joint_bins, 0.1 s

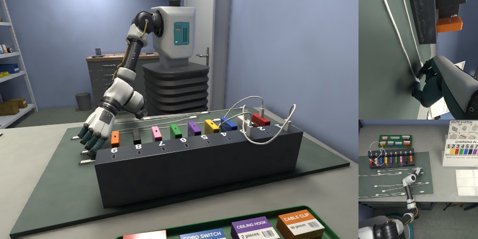R joints 14 29 88 -15 -63 1, 496 -540 16, -7 -66 -75, 99 -15 4, 1, tips 19 35 107, 19 57 108, 6 45 62, -10 43 56, -22 42 51. Torso joints 335. Base. Camera 1110 -523 347, -83 40 -39, 44 90 -2

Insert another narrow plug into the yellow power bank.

128 128 128 128 128 128 6 128 127 128 128 130 128 128 128 128 128 128 128 128 128 128 128 128 128 128
